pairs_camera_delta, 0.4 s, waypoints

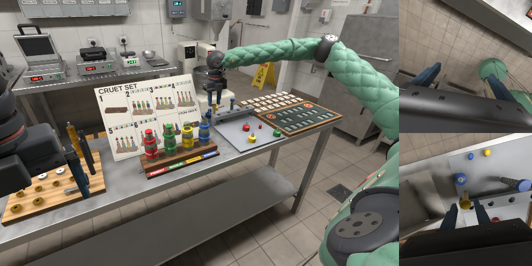R 75 -153 1040, 0 84 54, 89 -25 39, 38. L -235 114 301, 0 84 54, 77 -35 54, 110. Base. Camera 1402, 0 -84 -54

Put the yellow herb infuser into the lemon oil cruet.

R: position x=+1 y=+4 z=+2 rotation rx=+0.0 ry=+0.0 rz=+0.1 grip=-38 | L: position x=+0 y=+0 z=+0 rotation rx=+0.0 ry=+0.0 rz=+0.1 | base forward=+0 left=+0 turn_left=+0.0
